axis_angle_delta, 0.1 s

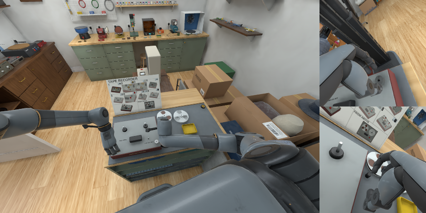R 479 -159 98, 1 0 -100, 94 -33 0, 23, tips 17 19 108, 26 73 109, 6 44 75, -13 41 66. L 439 163 115, 0 0 -100, 99 12 0, 35, tips 17 -21 124, 26 -72 124, 6 -72 125, -15 -73 121. Base. Head -19 49. Camera 125 -26 753, 62 -22 -75, -33 -94 0

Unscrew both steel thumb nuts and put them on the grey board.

right position: -4.2 2.8 0.3; rotation: 0.01 0.02 -1.00 5.0; gripper: 2.3; thumb: 0.0 0.0 0.0; index: 0.0 0.0 0.0; middle: 0.0 0.1 -0.1; ring: 0.0 0.0 0.0
left position: -0.1 -0.1 -0.1; rotation: 0.01 0.00 -1.00 22.8; gripper: 3.4; thumb: 0.0 0.0 0.0; index: 0.0 0.0 0.0; middle: 0.0 0.0 0.0; ring: 0.0 0.0 0.0
base: 0.0 0.0 0.0
